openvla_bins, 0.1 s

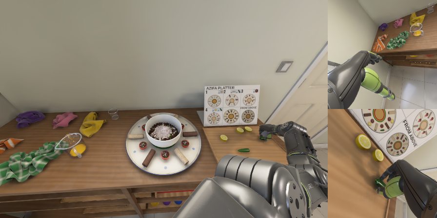R 657 188 721, 28 77 58, 0 -60 80, 9, tips 15 29 125, 15 63 126, 6 44 74, -10 40 66, -21 39 59. L -511 214 -40, 0 80 60, 64 46 -61, 96, tips 15 12 123, 21 -106 124, 4 -106 125, -13 -107 122, -28 -104 102. Base. Head -40 37. Camera 614, 0 -80 -60

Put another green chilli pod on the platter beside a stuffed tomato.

128 128 128 128 128 128 0 128 128 128 128 128 128 128 128 128 128 128 128 128 128 128 128 128 128 128 128 128 255 128 128 128 128 128 128 128 128 128 128 128 128 128 128 128 128 128 128 128 128
